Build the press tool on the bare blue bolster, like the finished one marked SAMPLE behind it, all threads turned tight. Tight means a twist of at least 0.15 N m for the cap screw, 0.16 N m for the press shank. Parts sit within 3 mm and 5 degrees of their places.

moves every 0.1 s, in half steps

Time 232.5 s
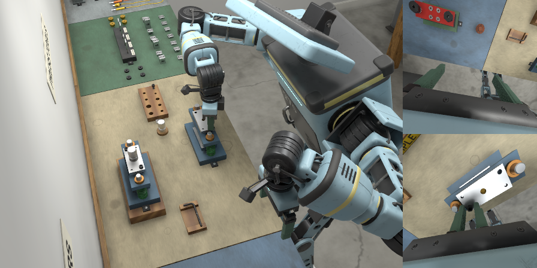C546 R497763516500600499497501600020e481707592 L534717394501600500469500595110e598696372

R500500500500392500500e500504502
R500500500502392500500
R500500500502390500500
R500502500500390500500e500504500
R500500500500392500500
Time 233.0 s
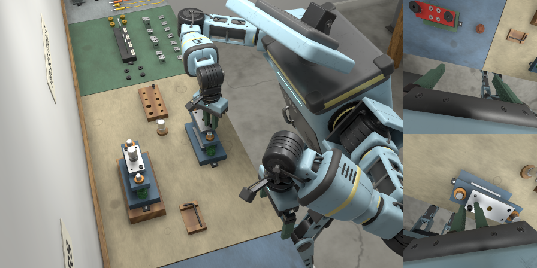C546 R497763516500600499413500550020e481708592 L534717394501600500469500595110e598696372

R500498500500392500500
R500500500500398500500
R500500500500436500500e500500502
hold
R500500500
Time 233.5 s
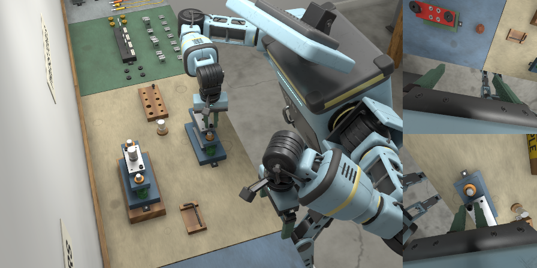C546 R497763516500600499400500493020e481709592 L534716394501600500469500595110e598696372

hold
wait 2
R500500498502500502480
hold
R500500500500500500500
hold
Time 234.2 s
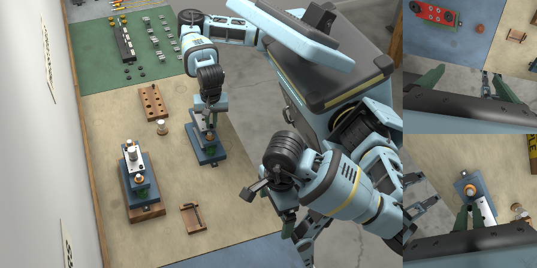C546 R497763516500600500400500493012e481709591 L534717394501600500469500595110e598696372

R500500500500508500500
R500500500500546500500
R500500500500588500500
R500500500500606500500e500492502
R500500500498610500500
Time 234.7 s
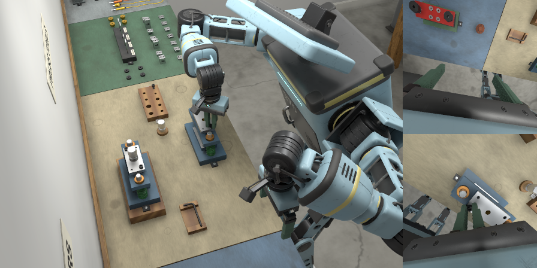C546 R497763516500600500411500546012e481708591 L534717394501600500469500595110e598696372

R500500500498612500500
R500500500500612500500
R500500500500612500500e502490498
R500500500500610500500
R500500500500610502500
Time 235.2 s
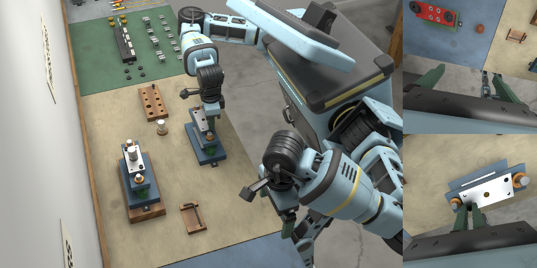C546 R497763516500600500495500600012e481707592 L534716394501600500469500595110e598695372

R500500500500612502500e500492500
R500500500498612500500
R500500498498610500500
R500498498498612500500e502490498
R500498498498612502500
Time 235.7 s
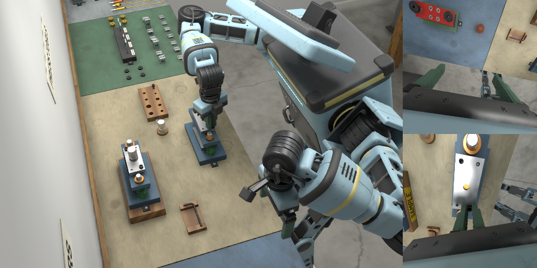C546 R497763516500600500583500555012e482705592 L534716394501600500469500595110e598696372

R500498498500612502500
R500498498500610500500e500490500
R500498498498610500500
R500498498498610502500
R500498498498612502500
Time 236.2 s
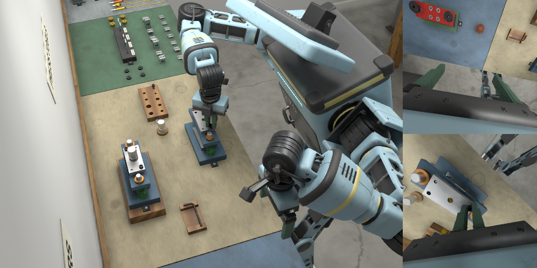C546 R498763516500600500590500456012e482703592 L534716394501600500469500595110e598696372

R500498498498612502500e502488500
R500498498500612500500
R500498498500610500500
R500498498500612500500e502486498
R500498498498612502500
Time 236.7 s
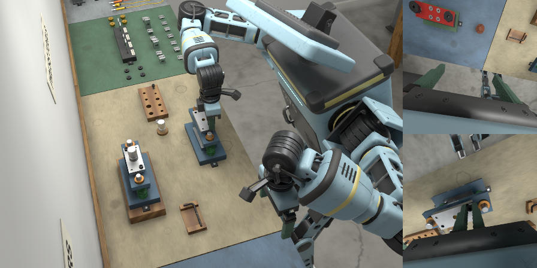C546 R498763516500600500507500400012e482701591 L534716394501600500469500595110e598696372

R500498498498610502500
R500498500500610500500
R500498500500612500500e502488500
R500498500498604500500
R500498500498564500500
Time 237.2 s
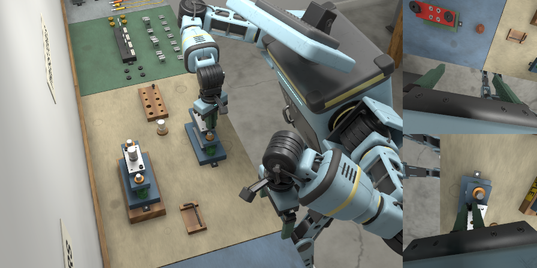C546 R498763516500600500419500442012e483698591 L534716394501600500469500595110e598696372

R500498500500524500500
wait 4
R500496500
hold
hold
R500496500500500500510
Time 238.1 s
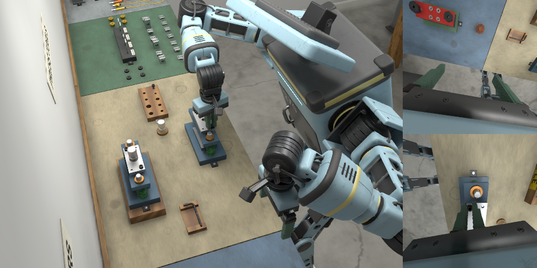C546 R498763516500600500413500450012e483698591 L534717394501600500469500595110e598696372

R500496500500500500508
hold
hold
R500502500500492500500
R500502500500476500500
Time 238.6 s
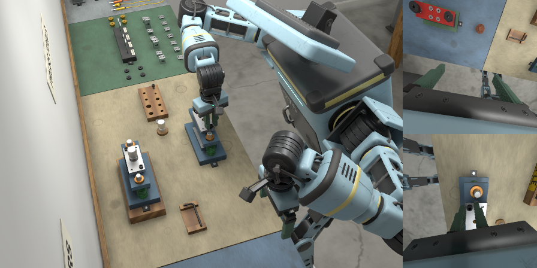C546 R497763516500600500416500446020e483698591 L534717394501600500469500595110e598696372

R500502500502450500500
R500502500502420500500e498504498
R500500500500400500500
R500500500500392500500
R500498500500392500500e500504500
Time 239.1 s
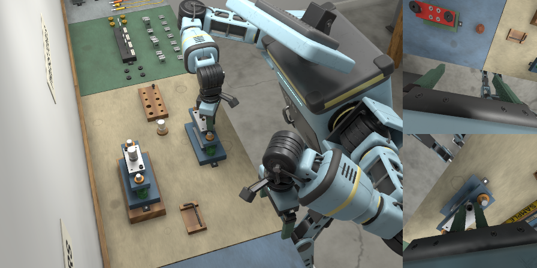C546 R497763516500600500482500402020e482700591 L534716394501600500469500595110e598696372

R500500500500392500500
R500500500500392500500
R500502502502392500500
R500500500502392500500e498504502
R500500500502392498500
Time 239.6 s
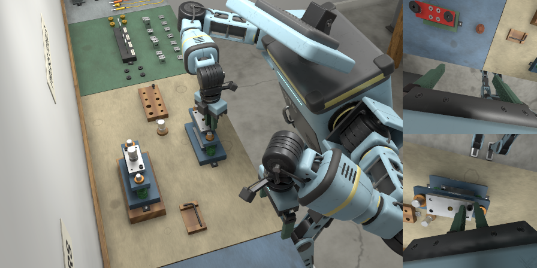C546 R497763516500600500574500433020e482702591 L534717394501600500469500595110e598696372

R500500500500392498500
R500500500500390500500e500506502
R500500500500392500500
R500500500500392500500
R500502500500392500500
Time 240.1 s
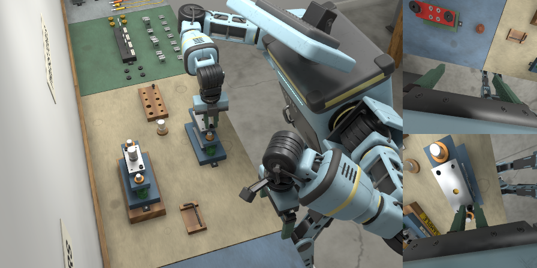C546 R497763516500600500596500527020e482705592 L534717394501600500469500595110e598696372

R500500500500392500500e500502500
R500500500502392500500
R500498500502392500500
R500500500500392498500
R500500500500392498500e500504500
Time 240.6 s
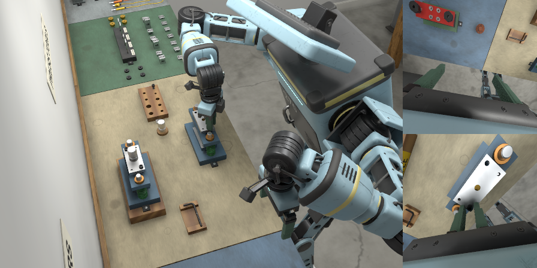C546 R497763516500600500528500596020e482707592 L534717394501600500469500595110e598696372

R500500500500392500500
R500500500500392500500
R500500500502392500500
R500500500502392500500e498500500
R500500500500392500500
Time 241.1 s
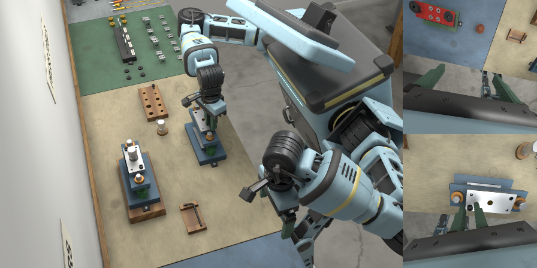C546 R497763516500600500433500574020e481708591 L534717394501600500469500595110e598696372

R500500500500392500500
R500500500500390500500
R500500500502392500500e500502498
R500500500502416500500
R500500500500458500500
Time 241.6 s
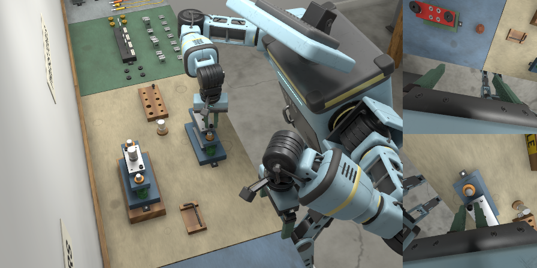C546 R498763516500600500400500496020e481709591 L534716394501600500469500595110e598696372

hold
hold
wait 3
R500502500
hold
hold
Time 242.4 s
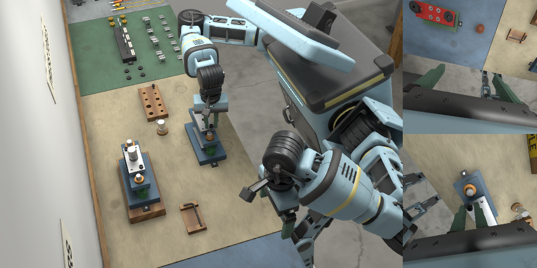C546 R497763516500600500400500494020e481710592 L534717394501600500469500595110e598696372

hold
hold
R500500498500500498480
hold
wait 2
R500500500500508500500
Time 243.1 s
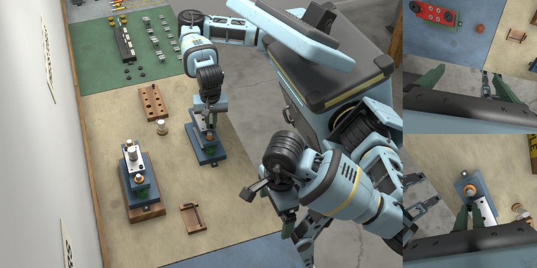C546 R497763516501600500400501494012e481710591 L534716394501600500469500595110e598696372

R500500500500546500500
R500500500500588500500e500492500
R500500500500606502500
R500500500500610502500
R500500500500610500500
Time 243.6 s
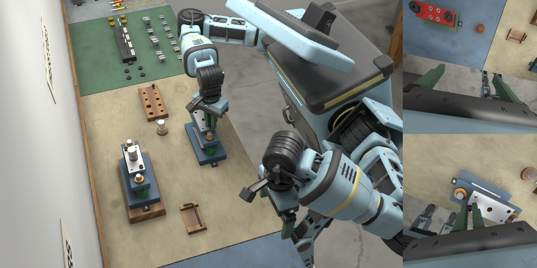C546 R497763516500600500423500564012e481709592 L534716394501600500469500595110e598696372

R502500500500612500500e502488498
R502500500500612500500
R502500500500610500500
R502500500500610500500
R502500498500610500500e500492500
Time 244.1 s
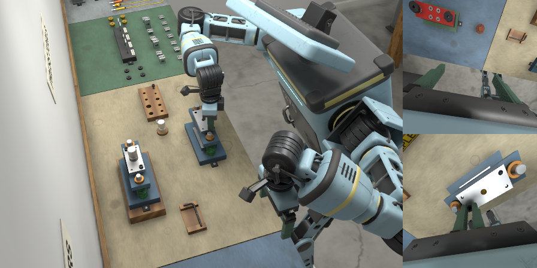C546 R497763516500600500516500599012e481707592 L534717394501600500469500595110e598696372

R502500498500612500500
R502500498498612500500
R502498498498612500500
R502498498500610500500e502486498
R502498498500610500500
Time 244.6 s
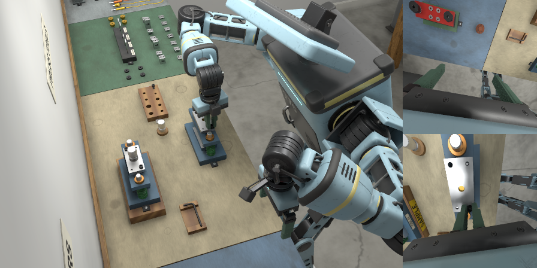C546 R497763516501600500593499536012e482705592 L534716394501600500469500595110e598696372

R500498498500612502500
R500498496500612502500
R500498496498610502500e500492502
R500498496498610502500
R500498498498612500500e502490502
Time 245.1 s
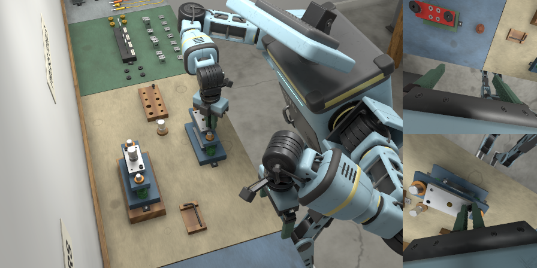C546 R498763516500600500578500438012e482703592 L534717394501600500469500595110e598696372

R500498498500612500500
R500498498500612500500
R498498498500610502500e502486498
R498498498500610502500
R498498498500612500500
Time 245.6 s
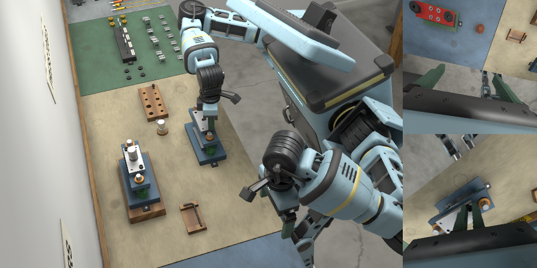C546 R498763516500600500487500401012e482701591 L534716394501600500469500595110e598696372

R498498498500612500500e502486498
R500498498500610502500
R500498500500604502500
R500498500500566500500
hold
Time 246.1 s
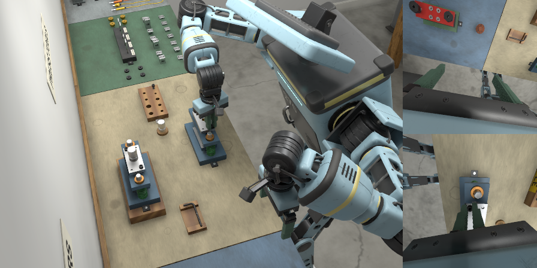C546 R498763516500600500414500449012e483698591 L534716394501600500469500595110e598696372

hold
R500498500500500500500
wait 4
R500496500
hold
hold
R500496500500500500510
R500496500500500500508
hold
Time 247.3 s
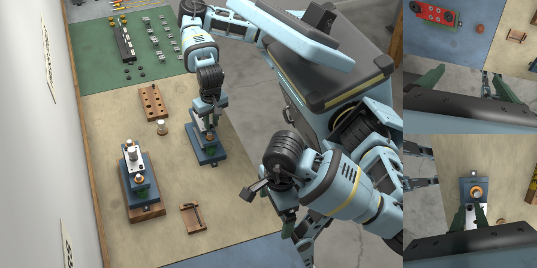C546 R498763516500600500413500451020e483698591 L534716394501600500469500595110e598696372

hold
R500490502
R500472502
R493462511500490500505
R482464527500474500500
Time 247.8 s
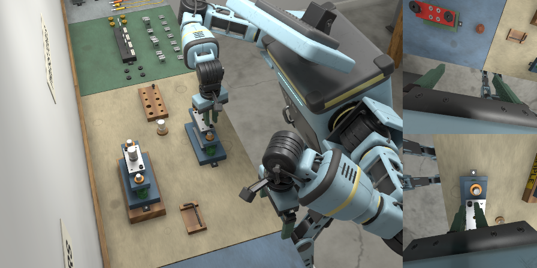C546 R497758517500600500415500448020e483696593 L534717394501600500469500595110e598696372

R469474546500454500500
R460484559500434500500
R454492567500424500500e525512569
R452498569500420500500e529512570
R452502569500420500500
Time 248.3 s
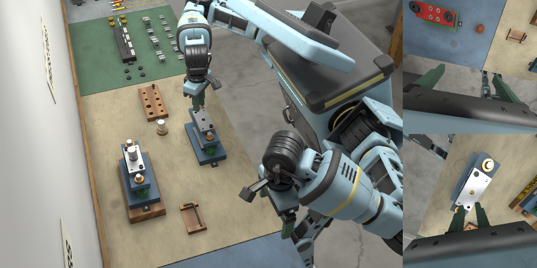C546 R486754532500600500458500409025e489698610 L534716394501600500469500595110e598696372

R453506571502420500500
R451508571502420500500
R452508569500422500500
R453510571500422500500
R453512571500422500500
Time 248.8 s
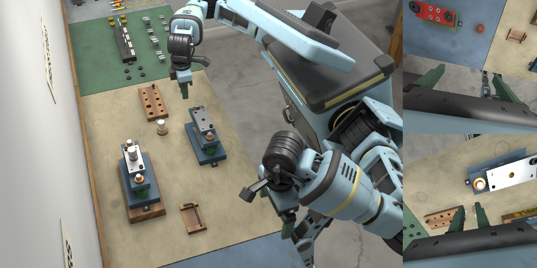C546 R472756551500600500530500405025e497705624 L534717394501600500469500595110e598696372

R451514571500420500500e531510538
R451516571500420502500
R450518569500422502500
R450520569500422500500
R452520569500422500500
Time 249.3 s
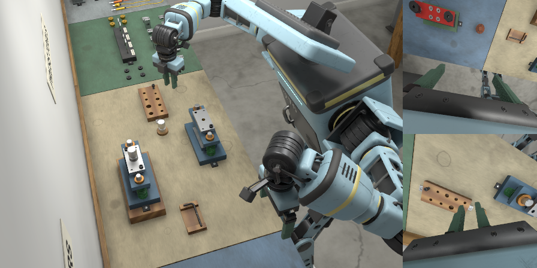C546 R459761571500600500586500449025e504709633 L534716394501600500469500595110e598696372

R453522571500422500500
R453524571500422500500
R452526569500424500500
R452532567500424502500e506504506
R454536565500424502500e502502502
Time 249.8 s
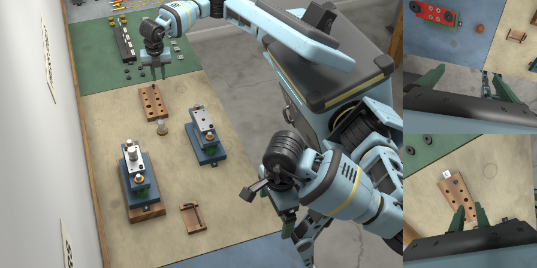C546 R446768590500600500598500518025e507712636 L534716394501600500469500595110e598696372

R460538559502438502500
R467544546502460500500
R478540530500480500500
R491528513500492500500
R498516502
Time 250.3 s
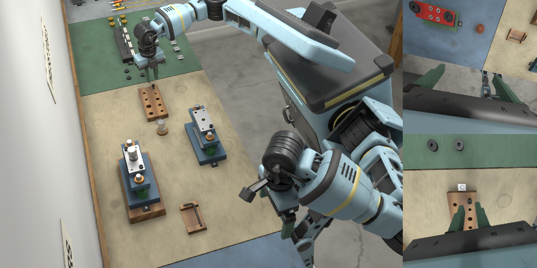C546 R438778600501600501587499549025e506714635 L534717394501600500469500595110e598696372

hold
hold
hold
hold
hold
R500518500
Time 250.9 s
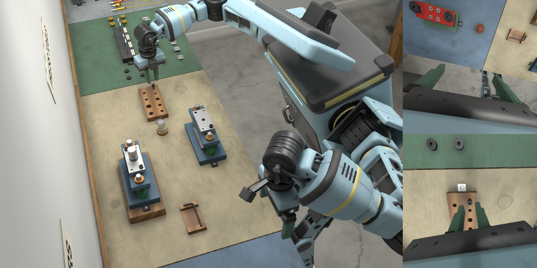C546 R438779600500600501587499549025e506714635 L534716394501600500469500595110e598696372

R500536500498500502500
R500536502
R500522502
R500512500
hold
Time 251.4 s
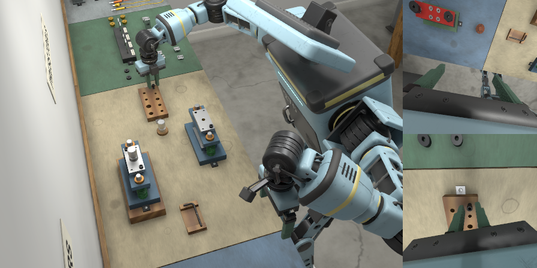C546 R438786600499600500587501549025e506716635 L534716394501600500469500595110e598696372

hold
R500500500500500500475
hold
hold
hold
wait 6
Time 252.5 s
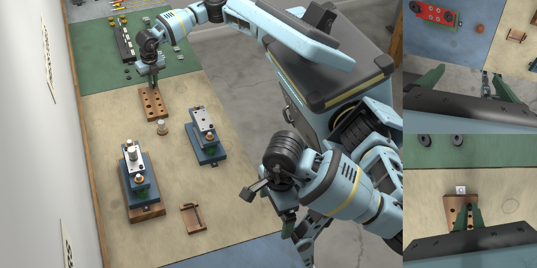C546 R438786600499600500587501550012e506716635 L534717394501600500469500595110e598696372

R500474500
R502446498500498500500
R509432483500488500500
R520436469502472500500
R531442456502452500500
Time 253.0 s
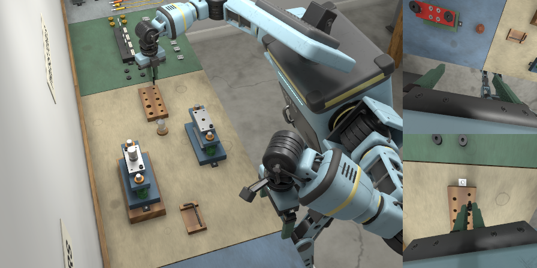C546 R440773597499600500581501558012e507713636 L534716394501600500469500595110e598696372

R539448445500436500500
R542454439500430498500e498484498
R544458437500428498500e494482494
R544462435500428498500e491482491
R546464433500428500500e489486489
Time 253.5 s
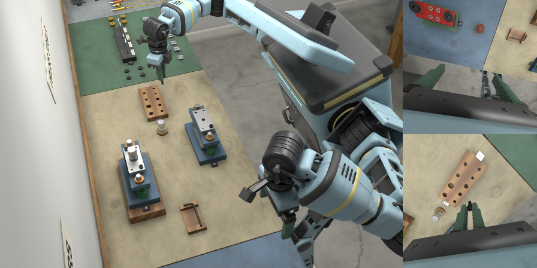C546 R452760581499600500530500595012e506709635 L534716394501600500469500595110e598696372

R546468431500428500500
R546474433502428498500
R544468431500426500500
R546474431500426500500
R548476431500426500500
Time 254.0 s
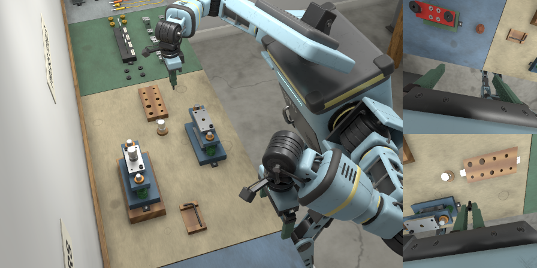C546 R464752562499600500462499592012e501706630 L534716394501600500469500595110e598696372

R548480431500428498500e474482468
R546484433500428498500e471480460
R546486431500426500500e471484460
R548494431500426500500e469490454
R544500435500430500500
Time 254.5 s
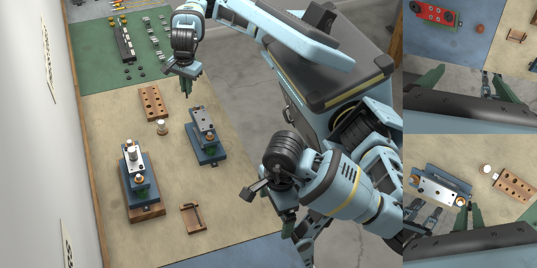C546 R478748544499600500411499546012e493702619 L534716394501600500469500595110e598695372

R537514447500448500500
R526524462500470500500
R513524479500486498500
R506518494
R500510500
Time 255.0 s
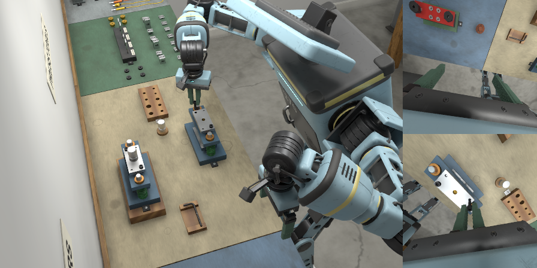C546 R484753535500600500402500520012e489704612 L534717394501600500469500595110e598696372

hold
R500500500
hold
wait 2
R498510500
R498522502
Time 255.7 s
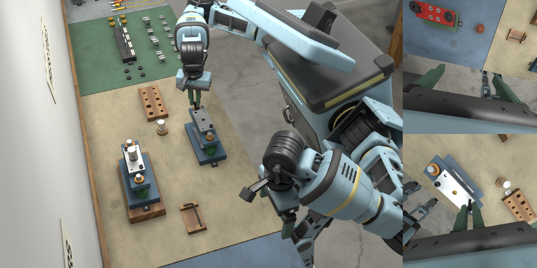C546 R484754535500600500402500520012e489704612 L534716394501600500469500595110e598696372

R500522502
R500516500
hold
hold
R500500500
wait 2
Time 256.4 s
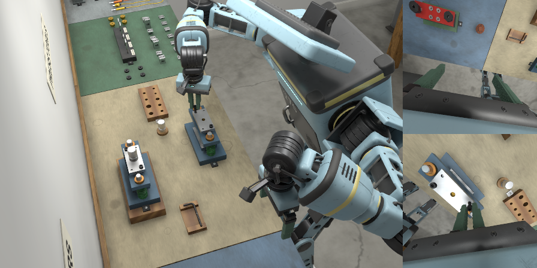C546 R484758535500600500402500520012e489706612 L534717394501600500469500595110e598696372

R500512500
R500524500
R500524500
R500518500
hold
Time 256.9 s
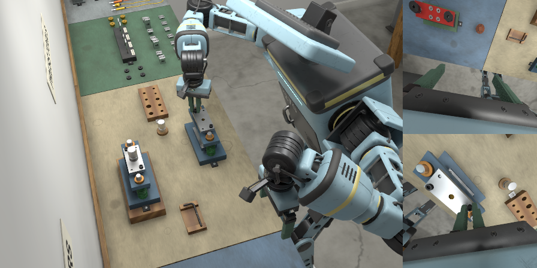C546 R484762535500600500402500520012e489708612 L534717394501600500469500595110e598696372

hold
hold
R500502500500548500500e500492500
R500502500498594500500
R500502500498610500500
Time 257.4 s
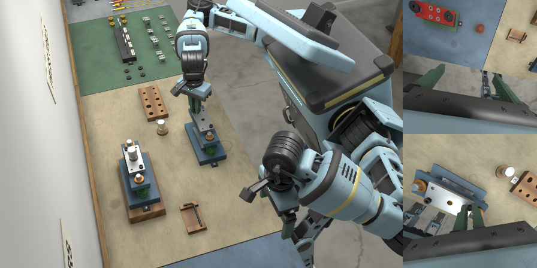C546 R484762535500600499420500560012e489708612 L534717394501600500469500595110e598696372

R500502500500612500500e500496498
R500502500500612500500
R500502500498612500500
R500502500498610500500e502492500
R500502500498610500500
